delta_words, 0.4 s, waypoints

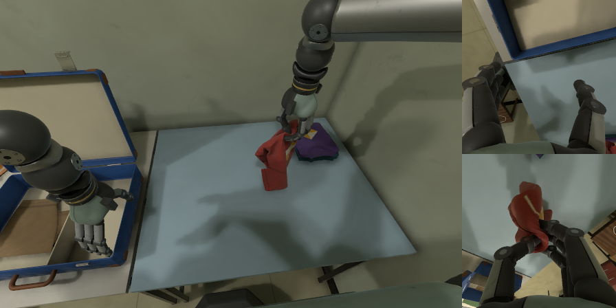R 179 405 437, 0 100 -1, 75 -1 -67, 0, tips 0 -4 141, 23 4 144, 0 14 147, -23 1 142. L -301 500 202, 0 100 0, 19 0 98, 122, tips 0 71 145, 23 -69 147, 0 -69 147, -23 -69 147. Base. Head -7 49. Camera 1431, 0 75 66, 100 0 0

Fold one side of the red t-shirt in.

R right 10 away 2 cw 3 close 1t500513492i500495498m500484494r500498499 L open 1t500500500i500501500m500501500r500501500 B500500500 E500500
